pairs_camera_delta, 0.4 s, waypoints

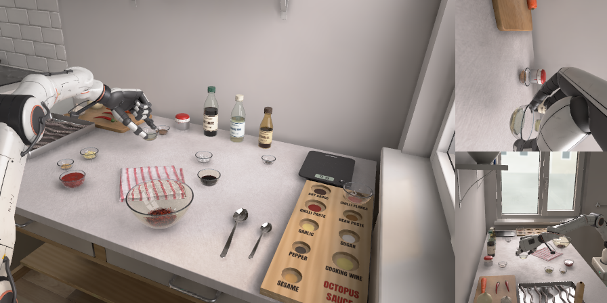R -294 -81 1255, 67 70 24, 14 -44 89, 44, tips 21 22 177, 22 109 178, 9 64 89, -15 60 80, -31 60 72. Base. Camera 568, 5 -90 -44

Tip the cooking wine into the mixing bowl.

position x=+10 y=-9 z=-35 rotation rx=-0.2 ry=+0.9 rz=+0.4 grip=-15 thumb thumb_x=+0 thumb_y=+14 thumb_z=-2 index index_x=+1 index_y=-13 index_z=-2 middle middle_x=+0 middle_y=+0 middle_z=+0 ring ring_x=+0 ring_y=+0 ring_z=+1 little little_x=+1 little_y=+0 little_z=+0 | base forward=+0 left=+0 turn_left=+0.0
